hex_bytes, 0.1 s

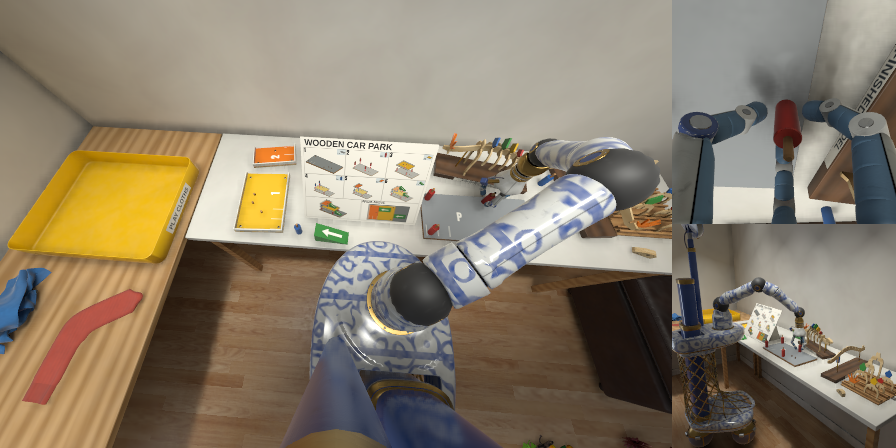R 578 733 426, 2 100 2, 49 -2 87, 37, tips 0 -26 146, 24 14 146, -23 13 146. Base. Camera 784, 0 92 40, 100 0 0

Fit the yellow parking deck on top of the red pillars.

7FF804787800800800BBE800800800800800800800800800800800800
